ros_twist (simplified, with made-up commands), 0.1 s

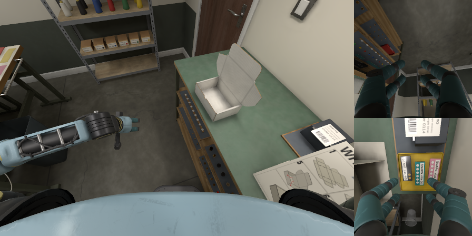R 194 -678 1072, 0 2 -100, 31 -95 -2, 57, tips 19 -37 131, 19 36 131, -19 36 131, -19 -36 131. L 413 216 930, 50 -2 -86, 4 100 0, 30, tips 18 23 131, 19 -23 131, -19 -23 131, -19 23 131. Base. Head 0 58. Camera 120 -1 1455, 53 0 -85, 0 -100 0

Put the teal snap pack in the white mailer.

right_twist: {linear: {x: -0.032, y: -0.068, z: -0.208}, angular: {x: -0.01, y: -0.07, z: 0.08}}
right_gripper: {position: 0.057}
right_thumb: {thumb_x: 0.000, thumb_y: 0.000, thumb_z: 0.000}
right_index: {index_x: 0.000, index_y: 0.000, index_z: 0.000}
right_middle: {middle_x: 0.000, middle_y: 0.000, middle_z: 0.000}
right_ring: {ring_x: 0.000, ring_y: 0.000, ring_z: 0.000}
left_twist: {linear: {x: 0.000, y: 0.000, z: 0.000}, angular: {x: 0.00, y: 0.00, z: 0.00}}
left_gripper: {position: 0.030}
left_thumb: {thumb_x: 0.000, thumb_y: 0.000, thumb_z: 0.000}
left_index: {index_x: 0.000, index_y: 0.000, index_z: 0.000}
left_middle: {middle_x: 0.000, middle_y: 0.000, middle_z: 0.000}
left_ring: {ring_x: 0.000, ring_y: 0.000, ring_z: 0.000}
cmd_vel: {linear: {x: 0.000, y: 0.000}, angular: {z: 0.00}}
head: {pan: 0.00, tilt: 0.00}
